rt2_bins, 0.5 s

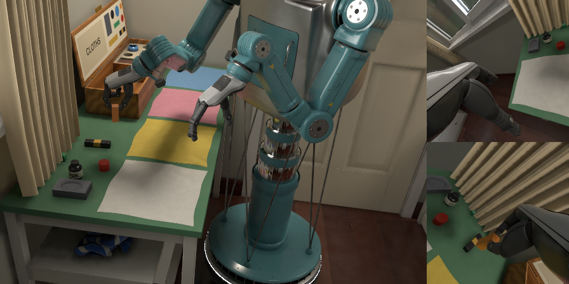R 504 -237 873, 5 -22 -98, 87 -47 14, 6, tips 15 32 124, 16 62 125, 7 44 63. L 431 116 949, 0 0 -100, -100 0 0, 96, tips 15 12 123, 21 -106 124, 4 -106 125. Base. Camera 1072 846 1493, -57 -64 -52, -77 63 7

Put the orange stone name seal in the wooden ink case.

0 95 81 142 128 129 113 255 128 128 128 128 128 128 128 128 128 128 128 128 128 128 128 0 128 128 128 128 128 128 128 128 128 128 128 128
